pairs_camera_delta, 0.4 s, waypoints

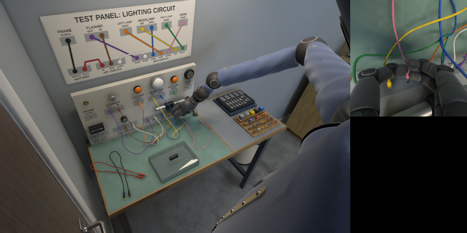R 15 -7 1276, -52 47 71, -78 8 -62, 0, tips 0 -12 159, 15 4 161, -15 11 160. Base. Camera 912, 3 -74 -68

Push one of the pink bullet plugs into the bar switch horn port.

position x=-8 y=-6 z=+6 rotation rx=-0.2 ry=+0.2 rz=+0.2 thumb thumb_x=+0 thumb_y=+20 thumb_z=-14 index index_x=+0 index_y=-18 index_z=-13 middle middle_x=+0 middle_y=-18 middle_z=-11 | base forward=+0 left=+0 turn_left=+0.0
